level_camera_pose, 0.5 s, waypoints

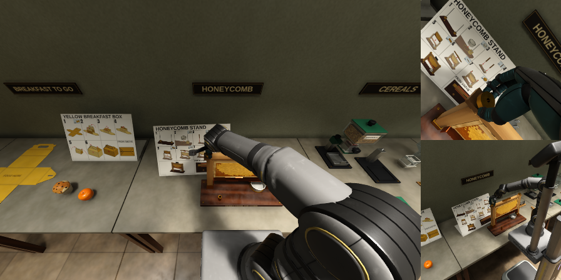R -5 485 403, -1 100 -2, -12 2 99, 21, tips 11 23 104, 21 57 105, 5 57 105. Base. Head 0 45. Camera 784, 0 71 71, 100 0 0
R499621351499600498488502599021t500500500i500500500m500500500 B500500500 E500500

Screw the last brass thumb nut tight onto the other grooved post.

R499621351500600500586500550006t505515495i498489497m500490497
